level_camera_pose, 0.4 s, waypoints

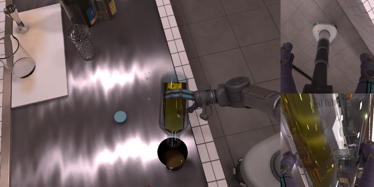R -1 760 351, -94 34 3, -33 -92 20, 73, tips 0 -42 96, 8 42 97, -8 42 97. L 340 518 94, 0 100 0, -83 0 56, 83, tips 0 50 96, 8 -49 97, -8 -49 97. Camera 1833, -11 88 45, 99 13 0
R500690338406534503467408520073t500500500i500500500m500500500 L585629274500600500417500556083t500500500i500500500m500500500

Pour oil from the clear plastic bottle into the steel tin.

R501689337406534502469412537058t500525500i500479501m500480501
